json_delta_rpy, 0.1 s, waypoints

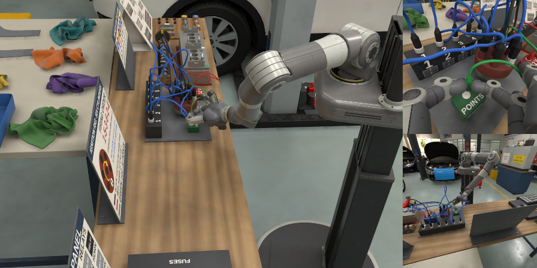R 605 -84 79, 80 -45 -39, -48 -88 3, 4, tips 0 -17 159, 30 93 177, 0 11 161, -30 94 177. Base. Camera 338 1501 1171, 11 -79 -60, -99 -17 3

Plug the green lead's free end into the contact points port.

{"arm": {"position": {"x": -0.5, "y": 1.5, "z": -7.8}, "rotation": {"roll": -1.1, "pitch": -0.2, "yaw": 0.0}, "grip": 0.00, "thumb": {"thumb_x": 0.0, "thumb_y": 9.0, "thumb_z": -5.1}, "index": {"index_x": 0.0, "index_y": -0.4, "index_z": 0.1}, "middle": {"middle_x": 0.0, "middle_y": -14.0, "middle_z": -8.1}, "ring": {"ring_x": 0.0, "ring_y": -0.9, "ring_z": 0.4}}, "base": {"forward": 0.4, "left": 0.0, "turn_left": 0.0}}
